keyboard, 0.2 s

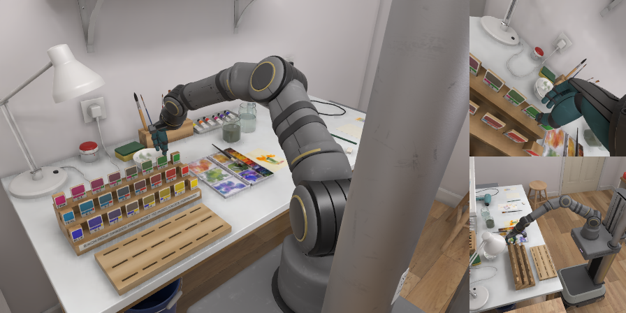R -207 486 894, -2 100 2, -59 -3 81, 20, tips 12 23 105, 18 56 105, 3 56 105. Base. Camera 634, 1 49 87, 100 -2 0

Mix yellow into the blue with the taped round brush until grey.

> d22 r6 s39 q2 middle 1 -1 0
